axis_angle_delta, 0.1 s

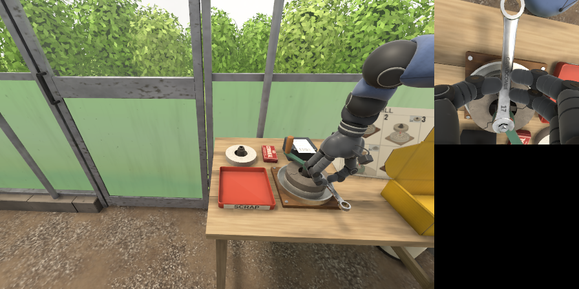R 601 -289 923, -2 6 -100, -18 98 6, 10, tips 0 -18 160, 15 15 161, -15 14 161. Base. Head 7 32. Camera 143 5 1332, 84 10 -54, 12 -99 0

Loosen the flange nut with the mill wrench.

position: 0.5 -1.5 0.1; rotation: -0.04 0.00 1.00 10.0; gripper: 0.0; thumb: 0.0 1.2 -0.8; index: 0.0 -1.3 -0.7; middle: 0.0 -1.1 -0.6
base: 0.0 0.0 0.0
